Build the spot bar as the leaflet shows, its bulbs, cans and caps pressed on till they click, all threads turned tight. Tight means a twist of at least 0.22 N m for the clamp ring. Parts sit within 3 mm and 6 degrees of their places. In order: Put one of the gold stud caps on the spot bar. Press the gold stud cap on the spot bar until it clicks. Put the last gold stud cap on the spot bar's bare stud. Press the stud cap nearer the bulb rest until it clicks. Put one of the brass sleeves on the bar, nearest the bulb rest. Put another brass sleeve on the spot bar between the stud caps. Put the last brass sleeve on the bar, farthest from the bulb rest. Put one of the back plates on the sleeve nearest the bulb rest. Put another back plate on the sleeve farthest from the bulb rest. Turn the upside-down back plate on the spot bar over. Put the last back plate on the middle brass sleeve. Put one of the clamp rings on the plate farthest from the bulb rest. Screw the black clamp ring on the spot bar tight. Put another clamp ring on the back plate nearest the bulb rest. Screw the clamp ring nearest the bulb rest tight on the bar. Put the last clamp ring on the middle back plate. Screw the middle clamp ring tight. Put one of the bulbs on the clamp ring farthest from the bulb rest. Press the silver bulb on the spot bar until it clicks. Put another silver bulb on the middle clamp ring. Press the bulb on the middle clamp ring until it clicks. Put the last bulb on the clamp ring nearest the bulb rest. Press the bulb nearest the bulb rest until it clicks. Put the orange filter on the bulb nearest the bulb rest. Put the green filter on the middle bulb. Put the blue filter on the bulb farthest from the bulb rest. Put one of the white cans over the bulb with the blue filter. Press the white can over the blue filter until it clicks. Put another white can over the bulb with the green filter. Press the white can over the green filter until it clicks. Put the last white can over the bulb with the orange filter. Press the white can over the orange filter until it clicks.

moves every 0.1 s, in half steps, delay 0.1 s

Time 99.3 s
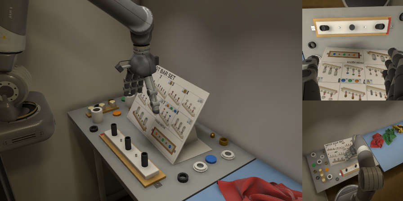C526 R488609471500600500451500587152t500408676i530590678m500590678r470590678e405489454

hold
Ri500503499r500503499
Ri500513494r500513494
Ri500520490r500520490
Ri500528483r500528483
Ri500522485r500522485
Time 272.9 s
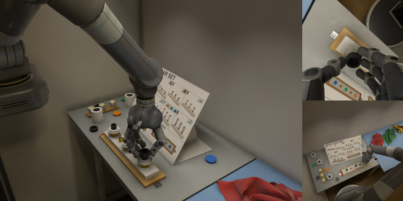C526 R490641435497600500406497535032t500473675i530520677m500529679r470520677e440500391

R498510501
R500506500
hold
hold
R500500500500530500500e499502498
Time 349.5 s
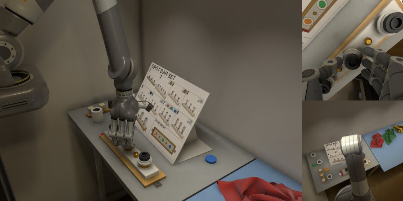C526 R472645460500600499483500401045t500464676i530532678m500533678r470533678e441484481

R499500498501396502500
R500500500500396500500
R500498500502396499500
R500498500502396501500
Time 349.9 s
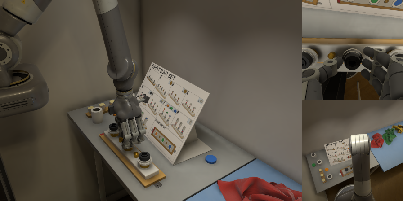C526 R472645460500600500561499420045t500464676i530532678m500533678r470533678e443482471

R499500498500396500500
R500500500500396500500
R500500500500398500500
R500500500500398500500
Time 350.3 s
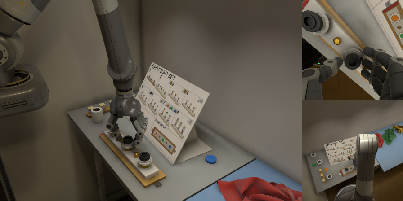C526 R472645460500600500599500490045t500464676i530532678m500533678r470533678e444481462

R500500500500396500500
R500500500500396500500
R499500498500396500500
R499500498500396500500
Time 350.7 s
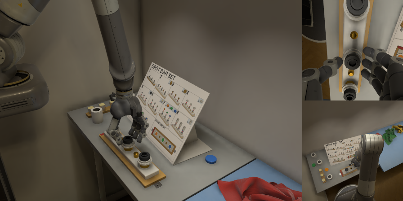C526 R472645460500600500576500565045t500464676i530532678m500533678r470533678e445481456

R500500500500396500500
R500500500498396501500
R500500500498396501500
R500500500500396500500
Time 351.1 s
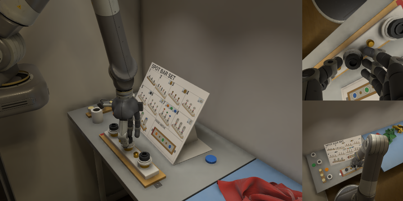C526 R472645460500600500505500600045t500464676i530532678m500533678r470533678e446481450

R500500500500400500500t500504500i500497500m500497500r500497500
R501500498500418500500t500505500i500495500m500496500r500491500
R501500498500440500500t500505500m500496500r500496500
R501500498500468500500t500505500i500495500m500496500r500496500
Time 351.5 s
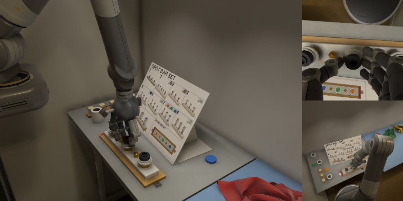C526 R472645459500600500440500580039t500468676i530529678m500530678r470528678e446481444

R501500498500490500500t500505500i500495500m500501500r500496500
Rt500502499i500499500m500499500r500499500
R500500500t500508497i500497499m500495499r500497499
Rt500515495i500494498m500490498r500493498
